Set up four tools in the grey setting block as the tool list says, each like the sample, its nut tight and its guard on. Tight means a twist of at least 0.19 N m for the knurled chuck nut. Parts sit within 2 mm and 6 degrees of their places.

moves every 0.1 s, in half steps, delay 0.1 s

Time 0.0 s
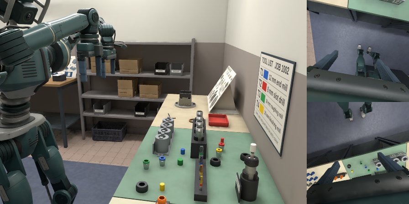C516 R443541480499600499525501597110e407508418 L446552560500600500476500403110e414484627

hold
R500504500 L500504500
R500518500e500518500 L500518500e500518500
R500534500e500536500 L500534500e500536500
R500548500e500546500 L500548500e500544500
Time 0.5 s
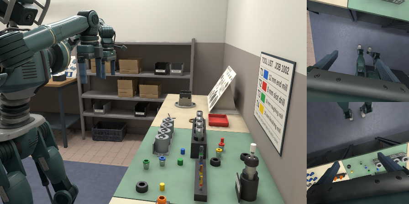C516 R443544480500600499525501597110e407510418 L446555560500600500476500403110e414485627

R500552500e499546498 L500550500e502544499
R500550500e499546498 L500550500e502544499
R500544500e500544500 L500546500e500544500
R500542500e500544500 L500542500e500544500
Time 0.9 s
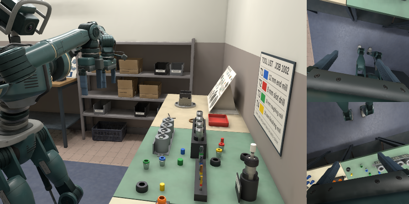C516 R443554480500600499525501597110e407520418 L446564560500600500476500403110e414495627

R500536500e501540502 L500536500e498542501
R500526500e499532503 L500526500e497536502
hold
R500500500 L500500500
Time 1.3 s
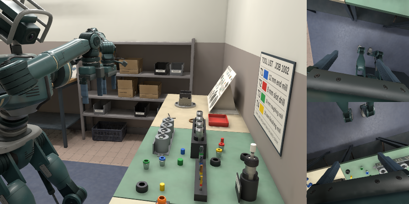C516 R443562480499600499525501597110e407528418 L446572560500600499476499403110e414504627

hold
hold
hold
B503502501
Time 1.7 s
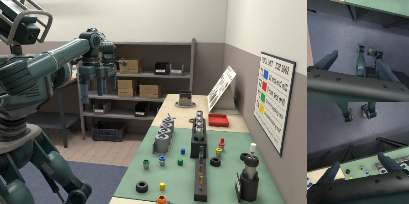C516 R443561480499600499525501597110e407528419 L446572560500600499476500403110e414504627

B509506505
B517512509
B526518514
B533523518
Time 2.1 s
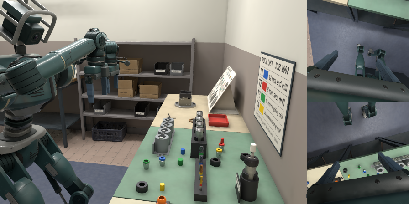C516 R450561484500600500523500597110e412529421 L451572564500600500478500402110e416504629

B539528521
B544532523
B548534525
B550536527
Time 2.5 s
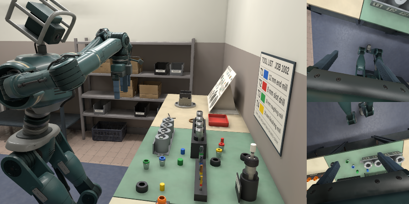C516 R472561499500600499517501599110e437529433 L468572579500600500484500401110e428504641

B551537528
B551537528
B549536527
B547534525
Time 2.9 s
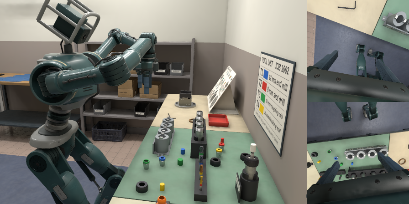C516 R499562520500600499508501600110e470529451 L488572599500600499493499400110e443504658

B543530523
B538526520
B531522517
B524517513
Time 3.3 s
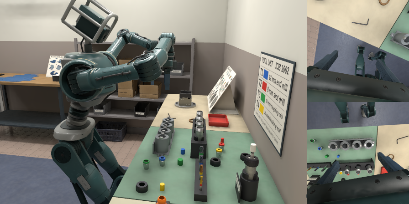C516 R520562539499600499501501600110e496529469 L504572617500600499500499400110e455504673

B516512509
B508506504
hold
hold
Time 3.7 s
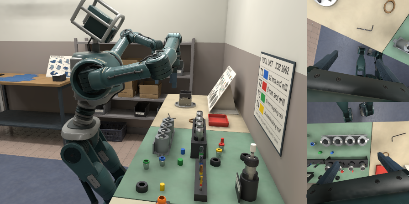C516 R526562545499600499499501600110e506529476 L508572623500600499502499400110e460504680

hold
hold
R503502501500500500460
R516512500500506500460e498492501
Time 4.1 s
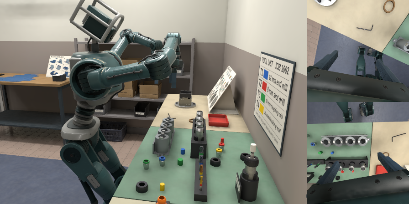C516 R526562545500600499499501600110e506529476 L508572623500600500502500400110e459504679

R535522500500512500460e499492503
R557534501500518500460e504500511
R571544502500520500460
R578550502500522500467
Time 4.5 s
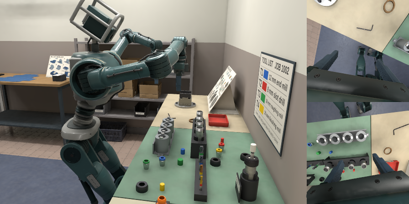C516 R535567545499600499509501600078e506528477 L508572623500600500502500400110e460504679

R580552501500524500500
R578554502500524500500
R574558503501524497500
R565562503501520497500
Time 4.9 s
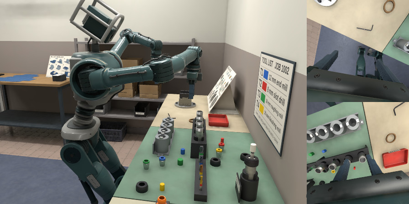C516 R552579545499600499527501596049e510533484 L508572623500600500502500400110e460504679

R552564502499516498500
R533554501500510500500
R514540501
R504520500
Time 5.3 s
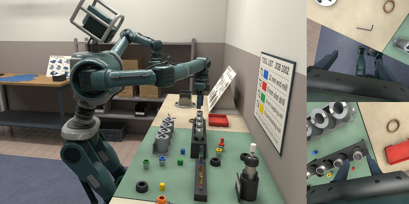C516 R561591545499600499536501593049e512539490 L508572623500600500502500400110e460504679

hold
hold
hold
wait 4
R497516499
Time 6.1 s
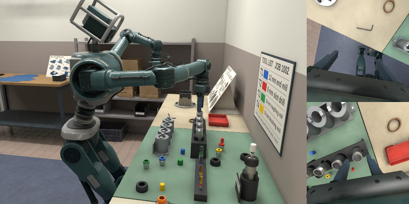C516 R562593545499600499536501593049e512541490 L508572623500600500502500400110e460504680

R496530498
R499540498
R500538500
R500530500
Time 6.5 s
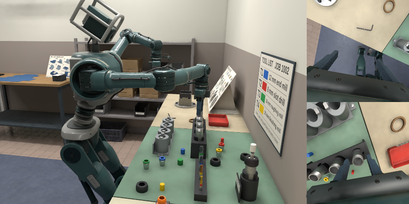C516 R561599545499600499536501593049e512543489 L508572623500600500502500400110e460505680

R500518500
R500508500
hold
hold
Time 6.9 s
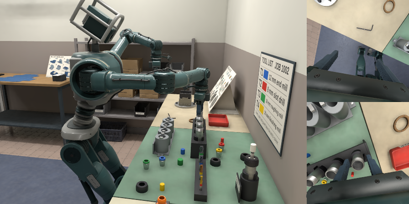C516 R561602545499600499536501593049e512546489 L508572623500600500502500400110e460505680

R500498500500500500460
R500498500500500500460
R500500500500500500460
R500500500500500500462
hold
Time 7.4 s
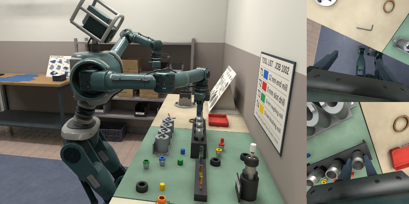C516 R561602545499600499536501593032e512546489 L508572623500600500502500400110e460504680

hold
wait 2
R500478500
R500454500
R501424502
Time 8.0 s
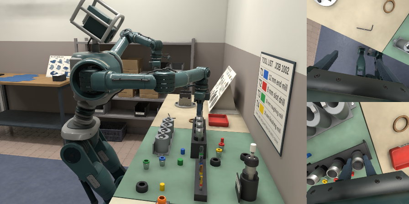C516 R561600545499600499536501593031e512545489 L508572623500600500502500400110e460505680

R497410502
R492418502501502497500
R481436504499506498500
R456452508500516500500
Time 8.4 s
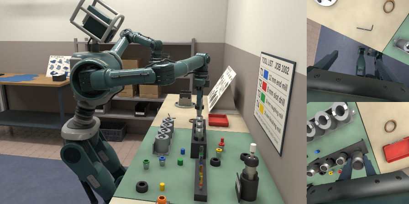C516 R560584545500600499537501593031e512537489 L508572623500600500502500400110e460504680

R429462514500522500500
R414472516500528500500
R406482518501530502500e489480474
R405490519501532502500
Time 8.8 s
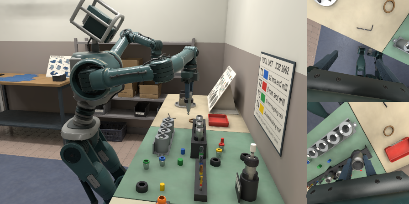C516 R545577549500600499553501585031e510533484 L508572623500600500502500400110e460504680

R405498519500532500500
R417510517500528500500
R435522513501522502500
R460530507501512502500
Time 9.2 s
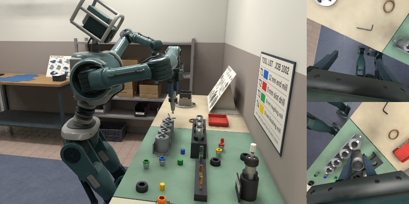C516 R526578552500600500570500571031e508531480 L508572623500600499502499400110e460505680

R483528503498506501500
R494516501
hold
hold
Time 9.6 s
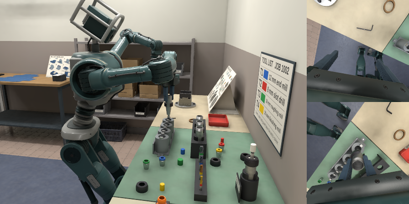C516 R522583553500600499573501568031e508533480 L508572623500600500502500400110e460505680

hold
R502514499500498500500
R503534501500496500500
R500550500
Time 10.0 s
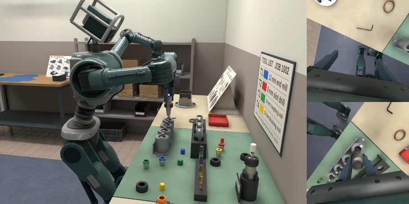C516 R522586553500600499572501569031e509534480 L508572623500600500502500400110e460504680

R500556500
R500552500
R500544500
R498530501
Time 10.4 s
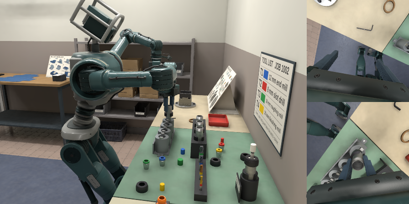C516 R522598553499600499572501570031e509540480 L508572623500600500502500400110e460504680

R498516501
R500508500
R502504499
R500500500502500499500
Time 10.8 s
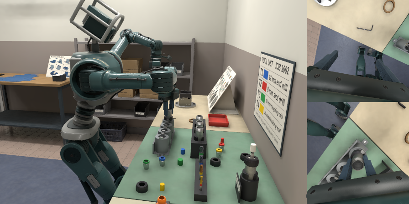C516 R522602553499600499572501570031e510543480 L508572623500600500502500400110e460504680

hold
hold
R501502502500500500514
R501502502500500500510
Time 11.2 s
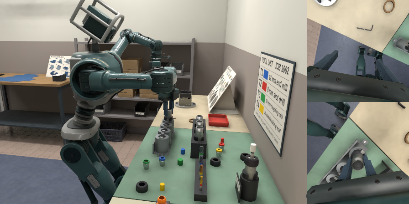C516 R522602553500600499572501570031e509543479 L508572623500600500502500400110e460504680

hold
hold
R499500498
hold
hold
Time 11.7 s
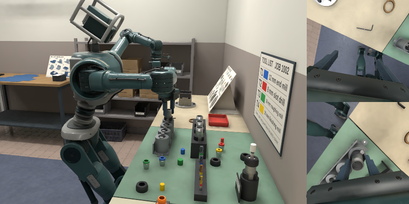C516 R522602553500600499572501570041e509543479 L508572623500600500502500400110e460504680

hold
R500478500
R502454499
R507444496500502500500
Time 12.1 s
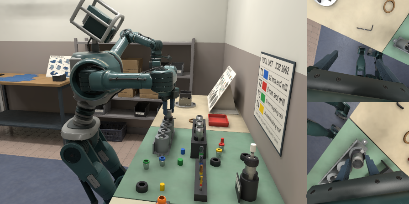C516 R522599553500600500572500570041e509542479 L508572623500600500502500400110e460505680

R516448488500506500507
R538456470500514500500
R561464454500522500500e488480477
R576474443500528500500e488484477
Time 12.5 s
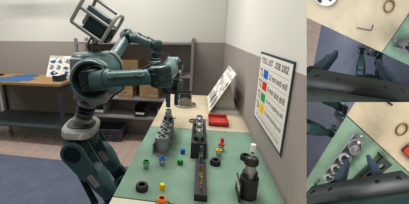C516 R528589549500600500577500564048e508537477 L508572623500600500502500400110e460504680

R583484439500530500500
R584494438500530500500
R584502438500530500500
R575512446497528499500
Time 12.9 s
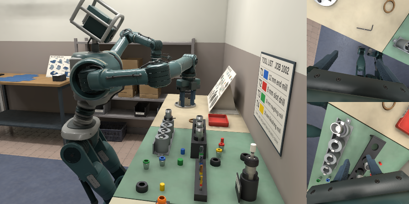C516 R546586535499600500589501545048e506536473 L508572623500600500502500400110e460504680

R562524456497522499500
R540532474499514498500
R518532487
R505520497
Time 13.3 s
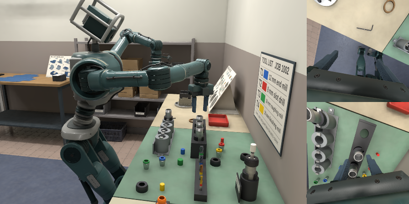C516 R557591527499600499595501532048e506538473 L508572623500600500502500400110e460504680

hold
hold
hold
R497516499
